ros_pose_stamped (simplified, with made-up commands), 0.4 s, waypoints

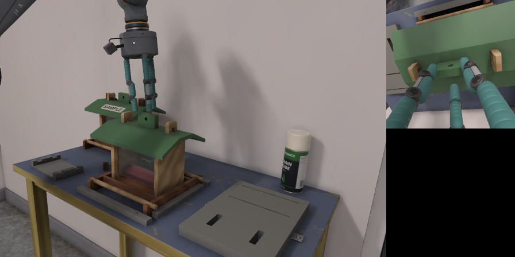R 603 64 230, 7 -13 -99, -81 58 -13, 46. Base. Camera 295 -697 385, 51 82 -26, 86 -51 5
pose: {position: {x: 0.6030, y: 0.0636, z: 0.2304}, orientation: {x: -0.455, y: 0.887, z: -0.073, w: 0.001}}
gripper: {position: 0.0460}
base: {forward: 0.0000, left: 0.0000, turn_left: 0.000}

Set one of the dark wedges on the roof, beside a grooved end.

pose: {position: {x: 0.6019, y: 0.1018, z: 0.2622}, orientation: {x: -0.414, y: 0.908, z: -0.064, w: 0.003}}
base: {forward: 0.0001, left: -0.0002, turn_left: 0.000}
